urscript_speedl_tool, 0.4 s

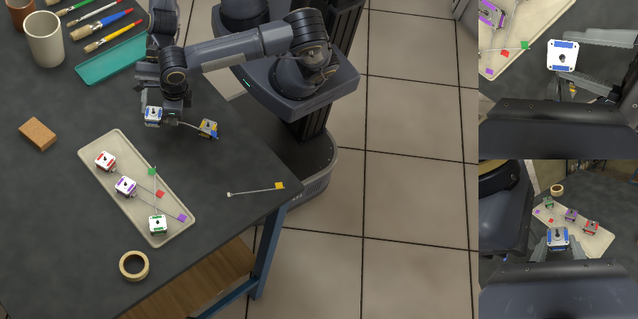R -109 1490 1038, -5 56 -83, -100 1 7, 42. L -57 1503 1021, 0 100 0, 5 0 100, 5. Camera 2484, 6 85 52, 100 -7 0

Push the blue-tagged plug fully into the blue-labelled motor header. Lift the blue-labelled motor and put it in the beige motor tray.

speedl(in_tool([0.000, 0.000, 0.000, 0.00, 0.00, 0.00]), a=5) # right
rq_move(182) # right
speedl(in_tool([0.007, 0.000, -0.002, 0.01, -0.02, 0.02]), a=5) # left
rq_move(255) # left
